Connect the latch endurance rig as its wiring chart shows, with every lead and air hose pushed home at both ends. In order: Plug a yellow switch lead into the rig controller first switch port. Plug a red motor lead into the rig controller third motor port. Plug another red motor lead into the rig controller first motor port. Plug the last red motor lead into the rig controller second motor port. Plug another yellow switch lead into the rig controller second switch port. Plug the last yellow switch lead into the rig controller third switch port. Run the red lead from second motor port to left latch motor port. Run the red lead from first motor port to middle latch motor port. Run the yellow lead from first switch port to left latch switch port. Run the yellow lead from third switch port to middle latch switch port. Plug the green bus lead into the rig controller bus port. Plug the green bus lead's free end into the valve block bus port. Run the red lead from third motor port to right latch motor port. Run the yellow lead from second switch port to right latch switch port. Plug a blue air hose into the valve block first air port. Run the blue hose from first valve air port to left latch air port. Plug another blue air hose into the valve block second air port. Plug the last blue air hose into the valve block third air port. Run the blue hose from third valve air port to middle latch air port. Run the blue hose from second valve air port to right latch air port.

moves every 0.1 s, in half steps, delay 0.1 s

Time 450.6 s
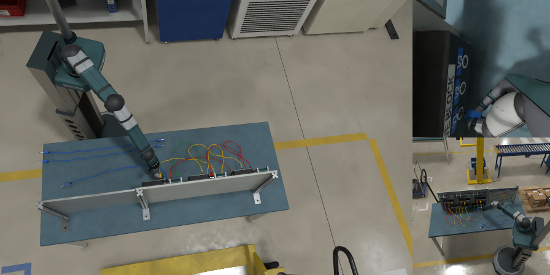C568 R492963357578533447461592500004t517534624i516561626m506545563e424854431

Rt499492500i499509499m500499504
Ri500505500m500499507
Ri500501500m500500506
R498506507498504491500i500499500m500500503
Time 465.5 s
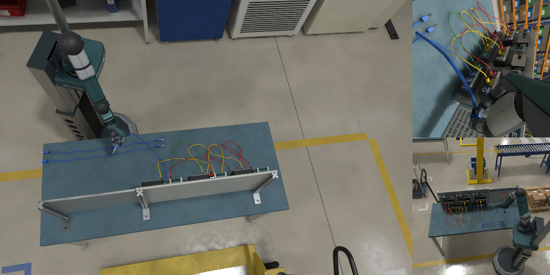C568 R426902394477575437597515483001t515536624i516558625m506545563e391774456

R616492532497474497500
R616494532496476496500
R615496533495476494500
R613498537495476494500
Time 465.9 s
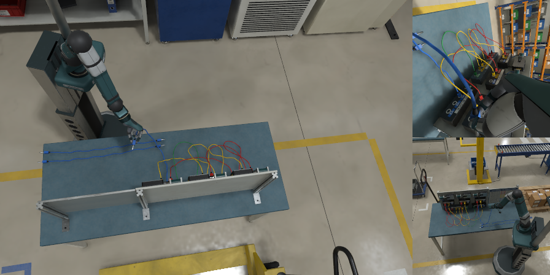C568 R450900399490573433599514501001t515536624i516558625m506545563e399775460

R611500544496478496500
R610500548500478497500
R608500553500478500500
R607500554499478499500
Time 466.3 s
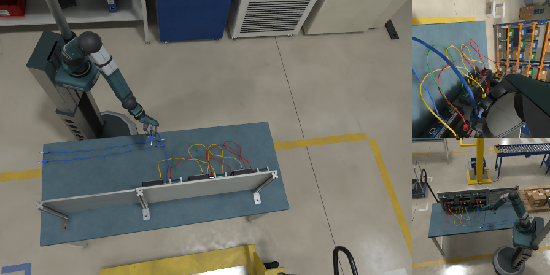C568 R472899407503572430598512516001t515536624i516558625m506545563e408779462

R607500554500480497500
R604500554501482499500
R603498552500482500500
R594500549499484499500
